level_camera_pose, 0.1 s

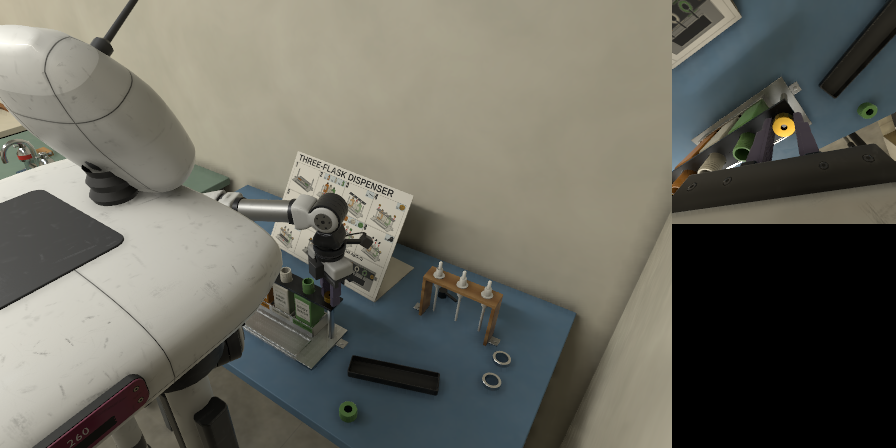R -21 711 767, 0 100 0, 55 0 -84, 27. Base. Camera 852, -1 56 83, 100 1 0
R495678442500600500555500416027 B500500500

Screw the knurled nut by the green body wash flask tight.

R495678442500600500519500402020
